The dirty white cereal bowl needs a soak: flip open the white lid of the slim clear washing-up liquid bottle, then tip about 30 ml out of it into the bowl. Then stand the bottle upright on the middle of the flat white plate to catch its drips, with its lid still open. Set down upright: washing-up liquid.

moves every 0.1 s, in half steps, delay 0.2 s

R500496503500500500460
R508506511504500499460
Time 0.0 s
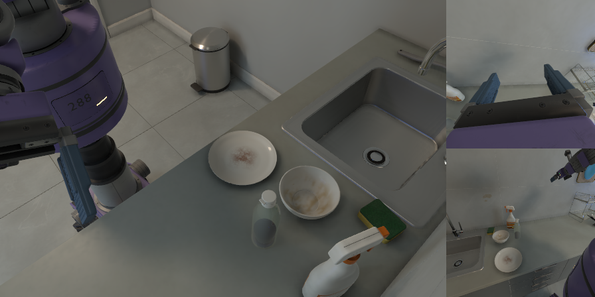C551 R454566281541537417425462446094e388503354

R522524526513498498460
R539540541520496498466
R549554551528496497500
R554560557530496498500
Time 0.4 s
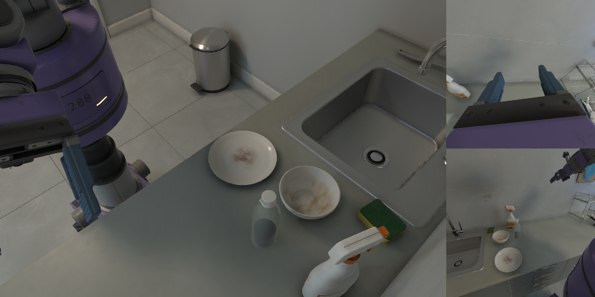C551 R458570284542543420425467443068e389503354

R556562561532496497500e558500498
R557564562534496495500
R557564562532496497500
R557564565532496497500
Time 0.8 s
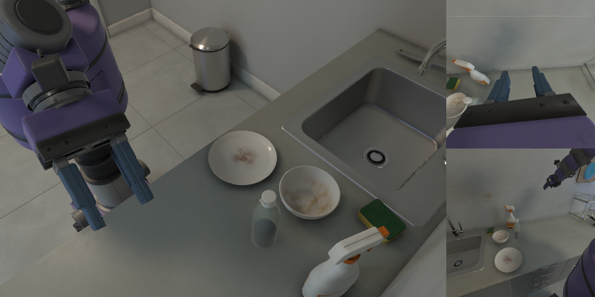C551 R470584296545559433426483435048e400504354

R556562563532496497500
R554560562534494495500
R555560559534494495500
R554562562532496497500
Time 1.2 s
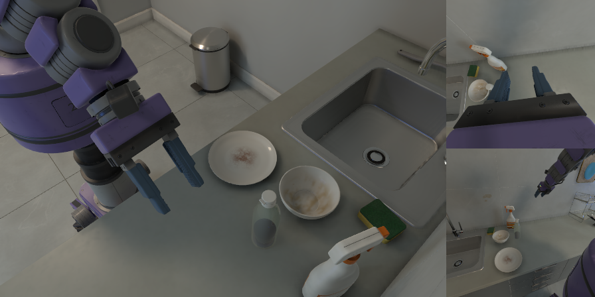C551 R481597308548571448428499431048e412507352

R556560563532496497500
R556560563534494495500
R553558560532494497500
R552560551532496497500
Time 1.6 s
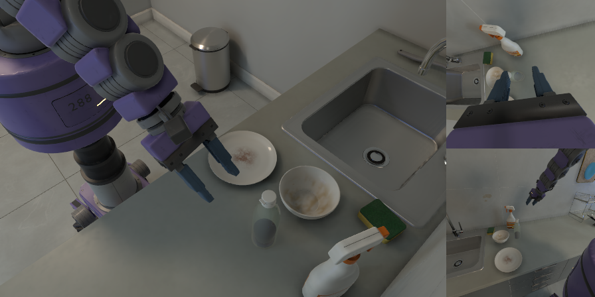C551 R495613323552581472430521432048e425512350

R550564543531496495500
R543554526526496496500
R528542515520496498500
R515522504510498497500
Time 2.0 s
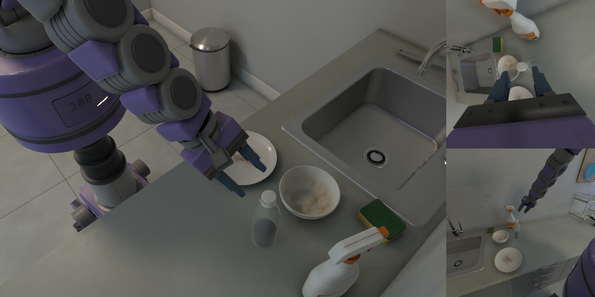C551 R507627333554584493433538437048e440521348

R502508499
hold
hold
hold
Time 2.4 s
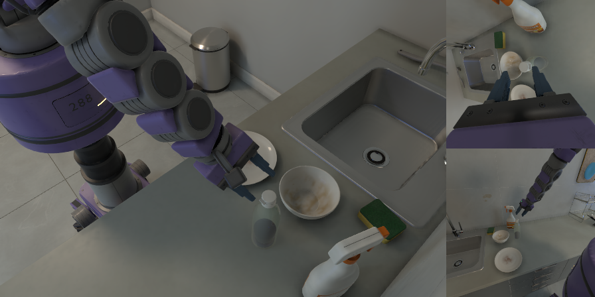C551 R510632334555584500434543439048e446527346

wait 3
R494496499
R494494499
hold
hold
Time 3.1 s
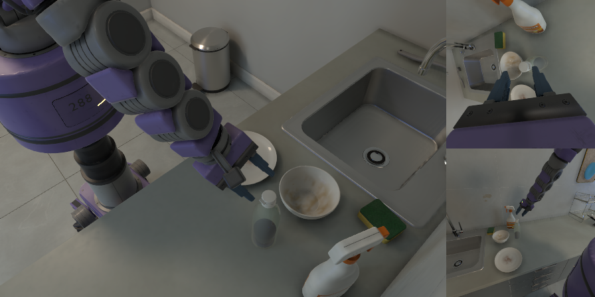C551 R510632334555583500434544439048e446527346

hold
R504518499500506500500
R510540500500510500500
R516548501500510500500
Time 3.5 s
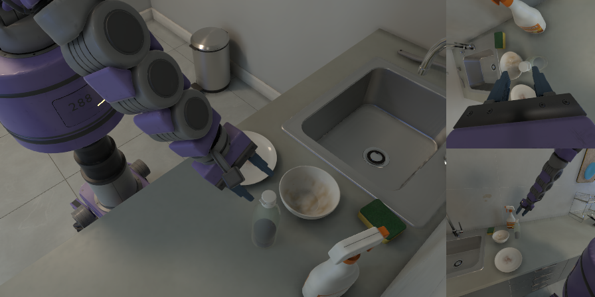C551 R510632334555583499434544439048e446527346

R517544500
R517538500500504500500
R518528497
R510512500
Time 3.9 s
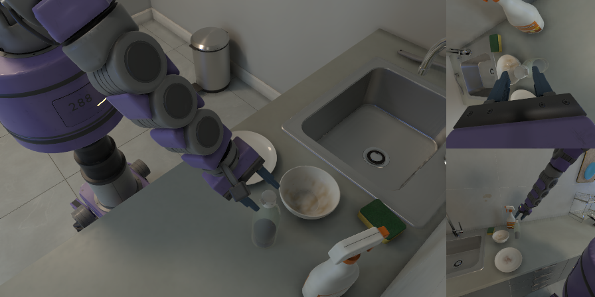C551 R514642334555584497430544443048e449536345

hold
R498498504
hold
hold
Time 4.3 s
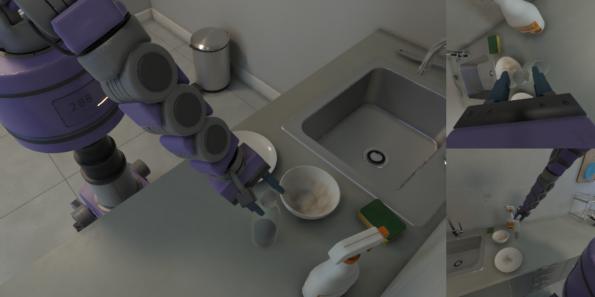C551 R516645334555584496430544444048e451540346

hold
R498498501
R501500502500500500460
R501500502500500500460
R498498501500500500460
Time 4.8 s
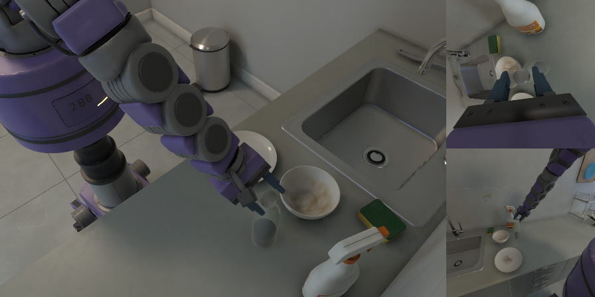C551 R516646334555584496430544444048e452541346

R497498500499500498461
hold
hold
R498498501
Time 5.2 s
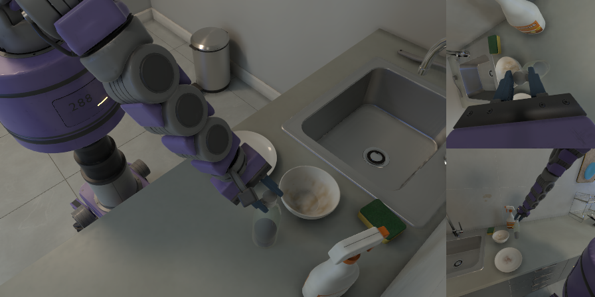C551 R517646334555583496430544444032e452541346

R498500501498500501500
R498504501498500504500
R497502500494500509500
R497502500489500515500
R498500501484500519500
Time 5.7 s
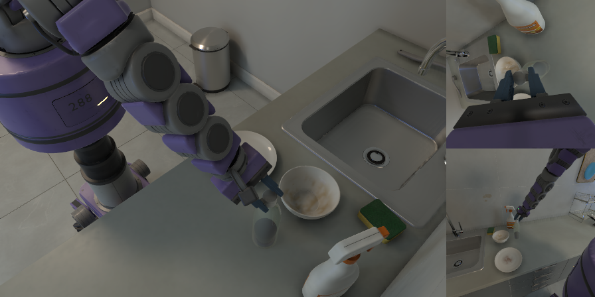C551 R517646334554584495429543443032e453541346

R497500500484500519500
R498502501489500513500
hold
hold
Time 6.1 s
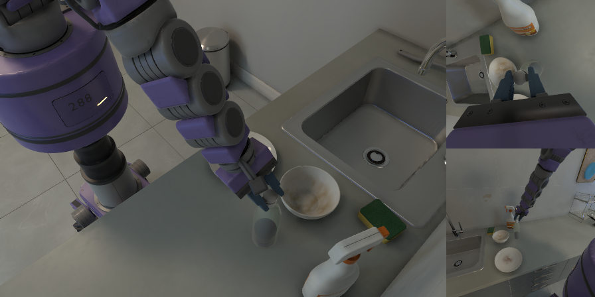C551 R516645334544589488425529440032e463536354

R496504501498500501516
hold
hold
R497496500
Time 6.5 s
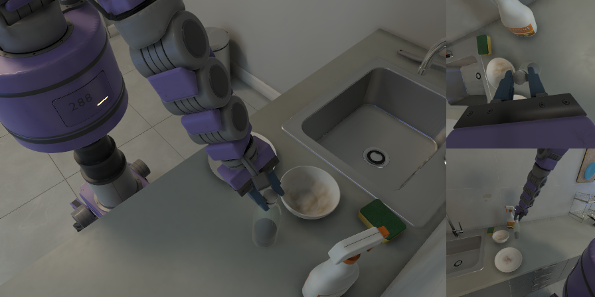C551 R516646334542589486425526440036e465535355

hold
R497490500507500493500
R497482500513500483500
R494480499518500477500
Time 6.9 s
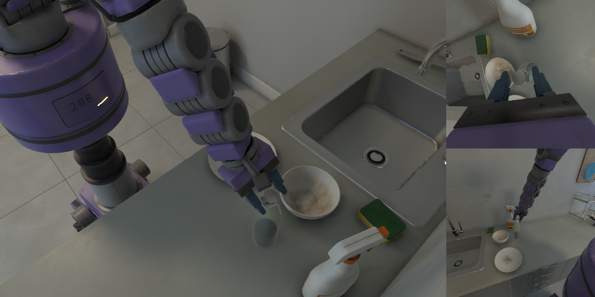C551 R516646334542590485425526440048e465536355

R496480501521500475500
R497480500522500472497
R498478501523498471500
R497478500522498472495e446536470
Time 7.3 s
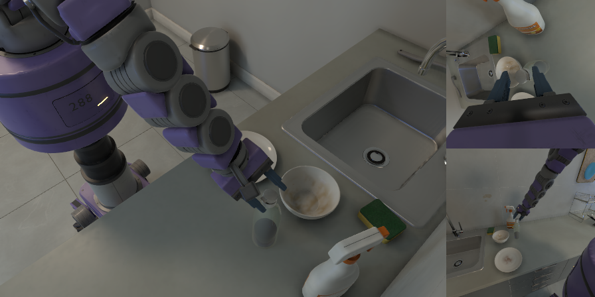C551 R517643334555583496430544444048e452538346

R498476501523500471500
R500478503522500472494
R502480503515500479500
R505482506509500489494
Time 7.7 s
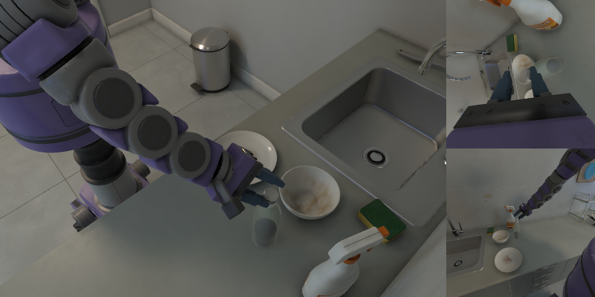C551 R517639334570571509440565452040e439545339

R509484513
R512490513502500499492
R513496515
R513504515500500500494
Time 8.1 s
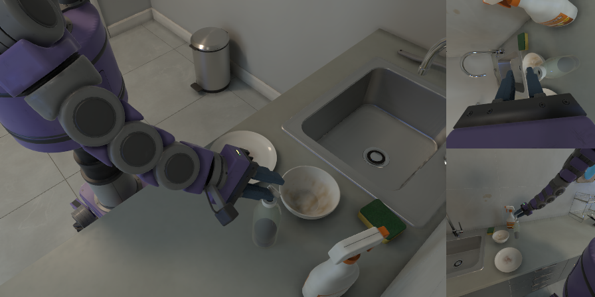C551 R518635335578560515449576460028e436548338

R512510513
R511516512
R510518510499500498500
R507516507e518516502
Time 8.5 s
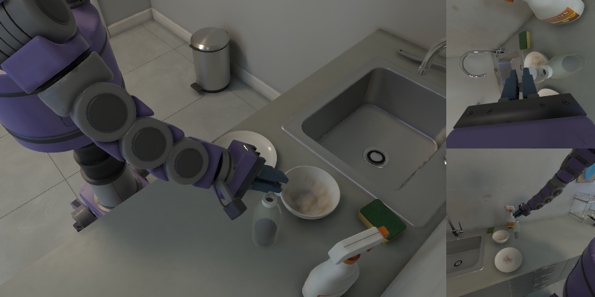C551 R521635338578560515449576460014e439549340

hold
R497500500
hold
hold
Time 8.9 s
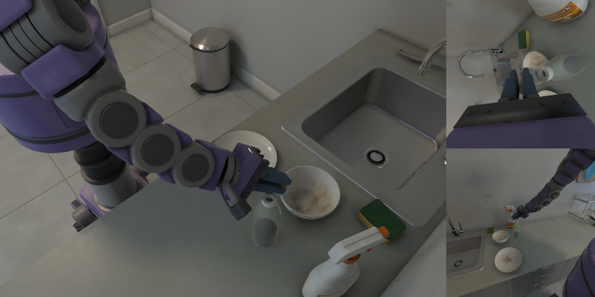C551 R524640340579560515450576460014e441552341

hold
hold
R500496503
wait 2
R483476497492498499517
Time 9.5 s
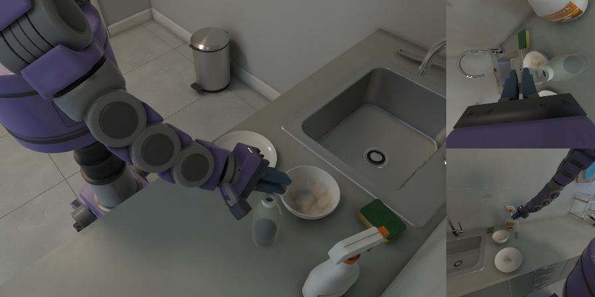C551 R524640340579560515450576459014e441552341

R465460493483496497540e458470486
R451470491476492498540e445480488
R443496487469492498540e435506492
R450506492469492498540e436522500
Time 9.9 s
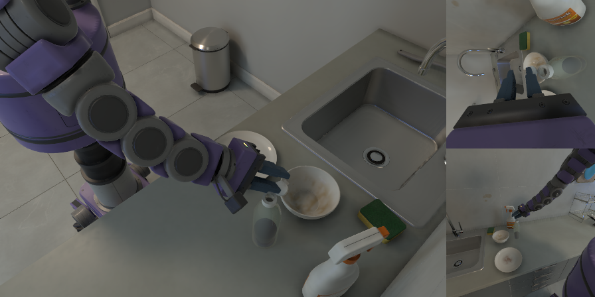C551 R521635339579560512451574454029e436548340

R453510492469492498538e445520495
R456514494469492498500e457520492
R455518496472492498500e462520488
R459516495470490499500e467516489
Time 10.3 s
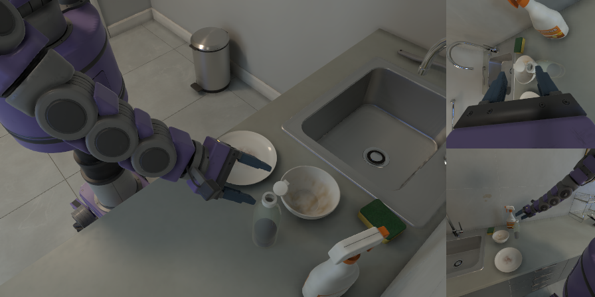C551 R510636337580560503456562435065e421551339

R464522499467490499500e476524490
R473526500466490497500e483530493
R486532501463490497500e501532494
R496534505463490497500e524534492
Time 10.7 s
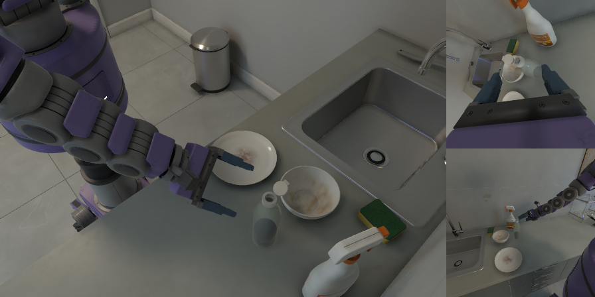C551 R502639336581558496461549422085e412557338

R505540506464490499500e541534495
R509540506466492497500e550538498
R511540509466492497500e548546505
R510534507468492496500e537546507
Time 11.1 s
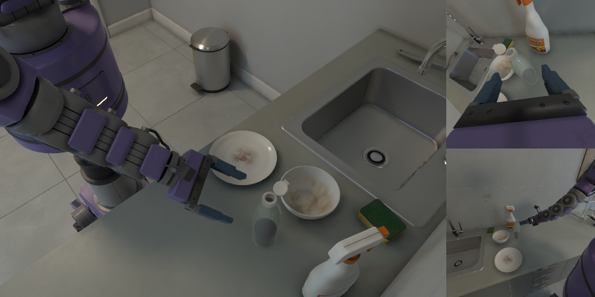C551 R500648337583554486469523408085e416564336

R506526508476494498500
R504514505486496498500
R501502502493498497500
hold
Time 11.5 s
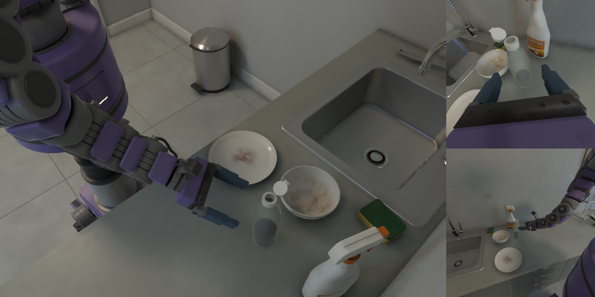C551 R502656338585549479474504404085e424574337

hold
R516514498
R536530496
R549540497
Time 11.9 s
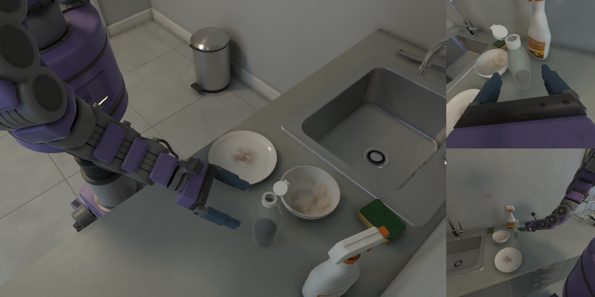C551 R503658338586547478475500403085e424575338

R553540494
R556536492
R551534493
R544526493
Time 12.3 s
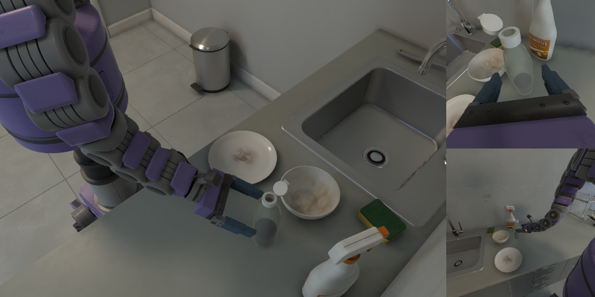C551 R512666336586547479476500403085e441580342

R534516495
R518508497
hold
hold
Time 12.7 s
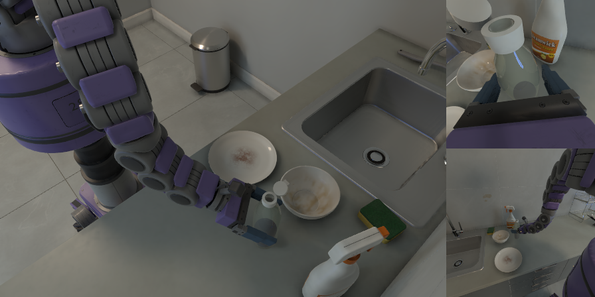C551 R522673334586547479476500403085e454585348

R497496500500500500495
hold
R498496501499500498495
R498496501499500498495
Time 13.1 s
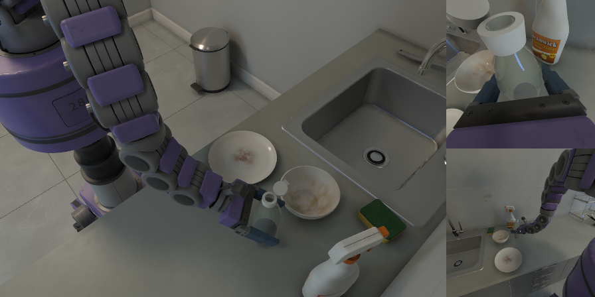C551 R523674334585547478475500403084e455585349

hold
R497498500500500500495
hold
R497496500500500500495
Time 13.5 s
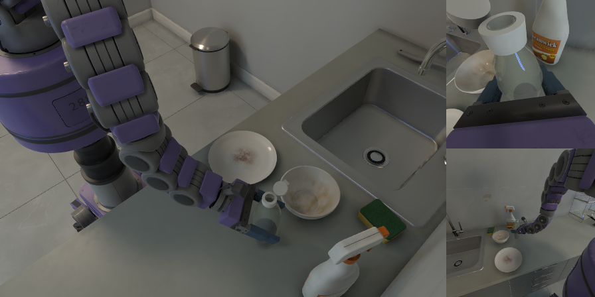C551 R523674334586547478475500403075e455586349

hold
R498496501500500500495
hold
R498496501500500500495
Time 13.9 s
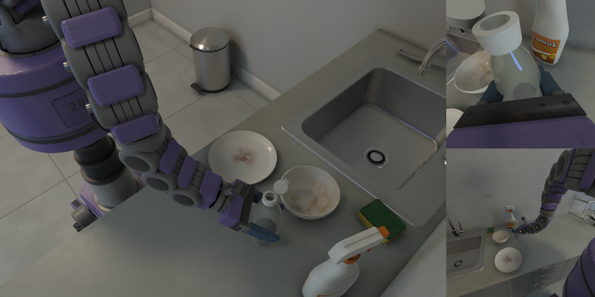C551 R523674334586547478475500403066e455586349

hold
R497496500500500500504
hold
hold
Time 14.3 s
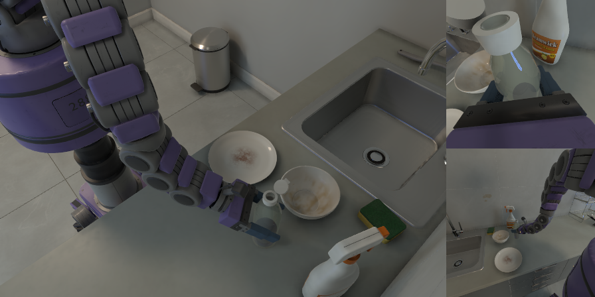C551 R523674334585547478475500403066e455585349

hold
R496470501502500499500
R494440502503500498500
R494418502505500496500
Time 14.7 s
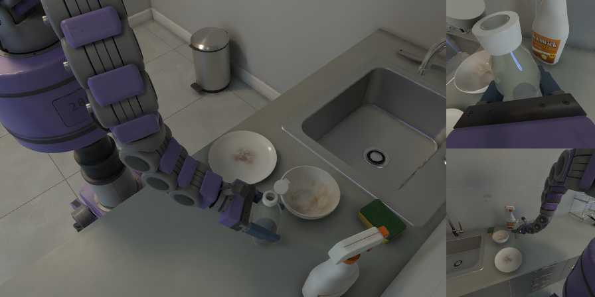C551 R523673334585547478475500403066e455585349

R498406504508500497500
R510414520514502495500
R527428537523504491500
R543462553529502489500
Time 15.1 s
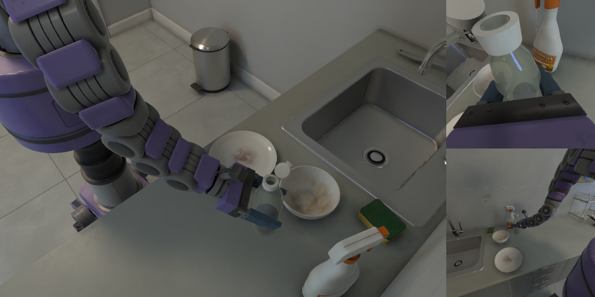C551 R523658335586547480475504403066e447572345

R553490563531502488500
R555506569533504488500
R555508569533504488500
R555506569533504488500
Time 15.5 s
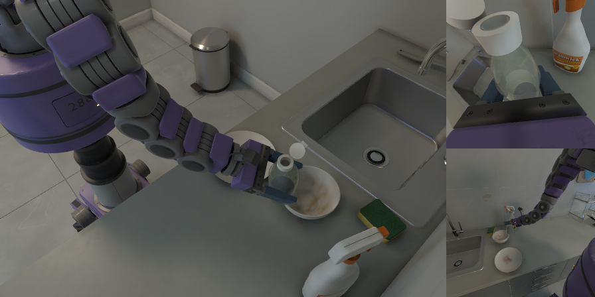C551 R533650348589544488474529408066e452567349

R553508570533504488500
R550510570533504488500
R551508567533504488500
R550506563533506488500
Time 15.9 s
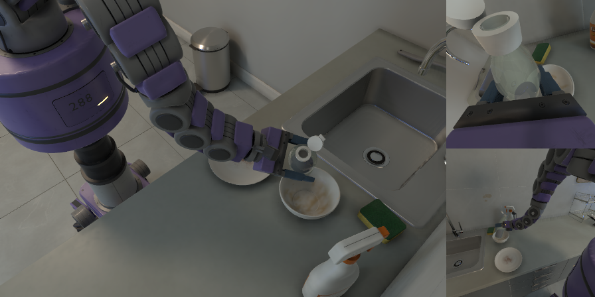C551 R546653363592538496474553419066e465572360

R544510557535506490500
R535510549535506490500
R529510536533506491500
R519512526533506491500
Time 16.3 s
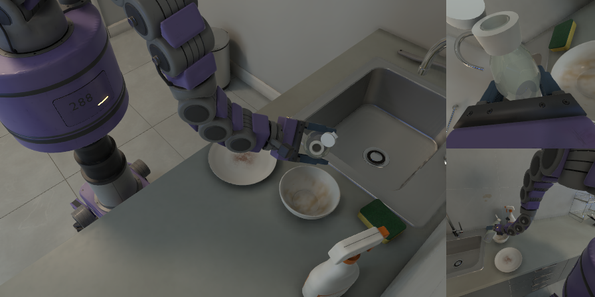C551 R557656376595531501476574437066e477579373

R512512516533508491500
R507512510534508493500
R504514509534508493500
R503516508534508493500
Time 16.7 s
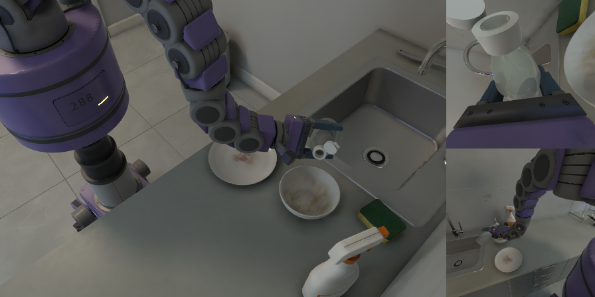C551 R562660381597524502479589459066e482587380

R503512508531506492500
R505506506525506494500
R502504503518504497500
R498502501509502499500
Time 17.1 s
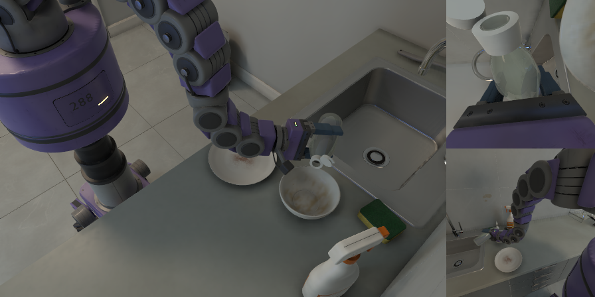C551 R563663383598519502482597481066e484594384

hold
hold
hold
hold
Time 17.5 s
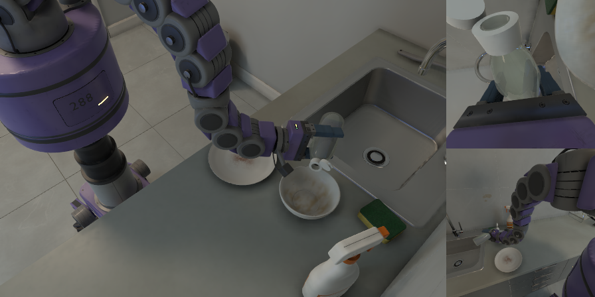C551 R564665383598517501483598489066e485596386

hold
hold
hold
R497494500510502500500
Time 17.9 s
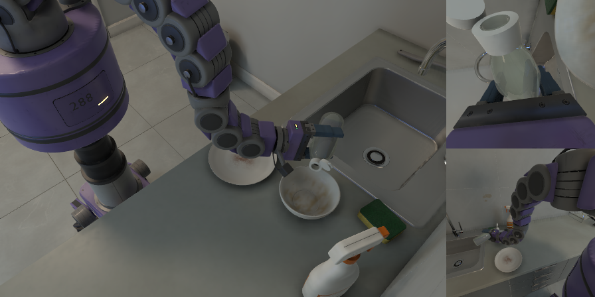C551 R564665383598518501483598489066e485596386

R497492500520504500500
R500490500524504500500
R502490499527504500500
R502490496529504499500
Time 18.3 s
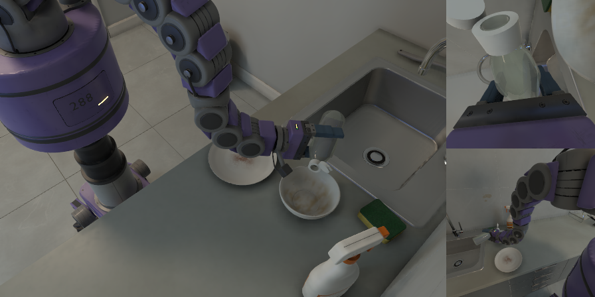C551 R564664383598518501482598499066e485596385

R502490496529504499500
R501488494530504501500
R501484494530504501500
R501480494527504500500
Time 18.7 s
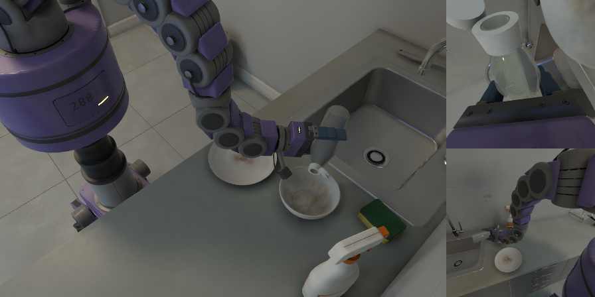C551 R565663383598517502483596521066e485595384

R501478492524506500500
R503476490523504501500
R501478492520502500500
R499486496512502499500
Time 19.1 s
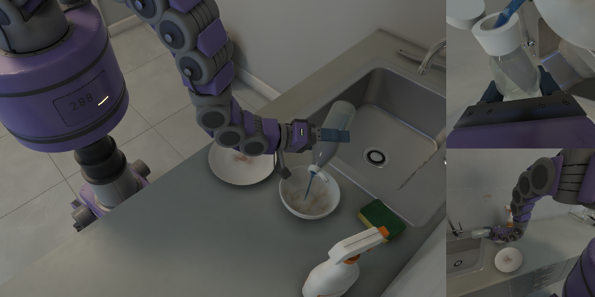C551 R566660381598518501483590541066e486592383

R497494500504502499500
hold
hold
hold
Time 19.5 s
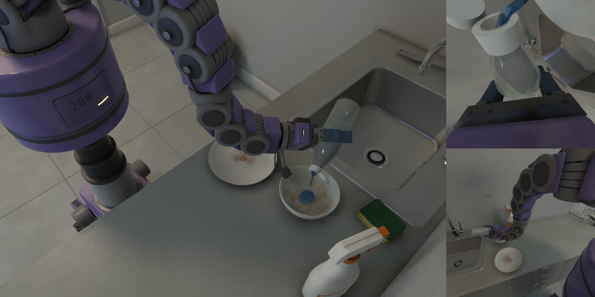C551 R566658380598518501484586549066e486590382

hold
hold
hold
hold
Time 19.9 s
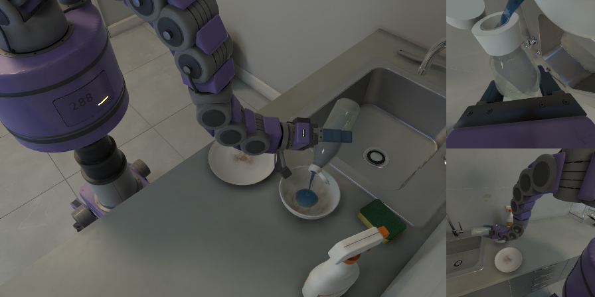C551 R566658380598518501484586548066e486590382

hold
hold
R498498501497498500500
R495504504487498499500
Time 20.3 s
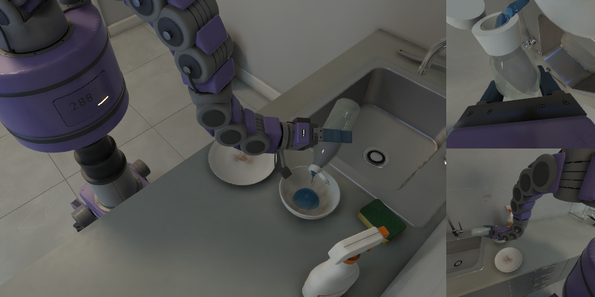C551 R566658380598518501484586548066e486590382

R495508506480498500500
R493510507477496499500
R493512507474496499500
R494508505473496500500
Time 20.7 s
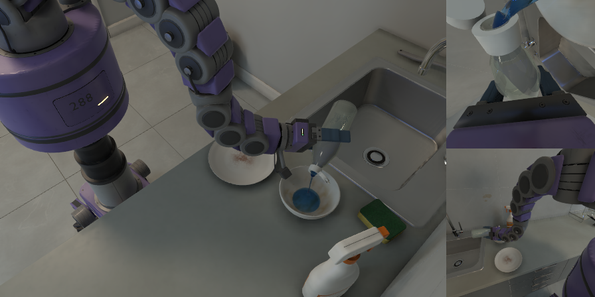C551 R566660381598518501483591539066e486592383

R494504505473496500500
R494504505472496498500
R494504505470494499500
R492502503471494501500
